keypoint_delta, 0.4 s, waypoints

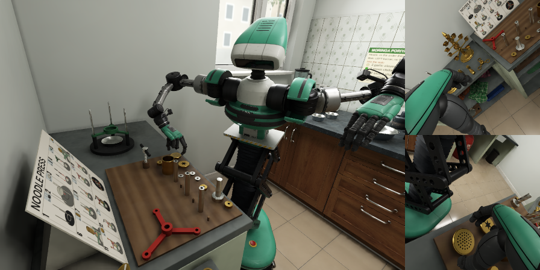R -112 487 928, 1 100 -1, 91 -1 -41, 70, tips 15 4 125, 24 89 126, 6 89 126, -10 40 66, -21 39 59. L 447 218 519, 0 100 -1, 90 1 43, 96, tips 15 12 123, 21 -106 124, 4 -106 125, -13 -107 122, -28 -104 102. Base. Camera 539, 2 39 92, 100 -5 0

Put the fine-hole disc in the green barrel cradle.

R500514498504500498496500502t500502500i500498500m500497500r500500499l499500500 L500500499500500501500499500 B500500500
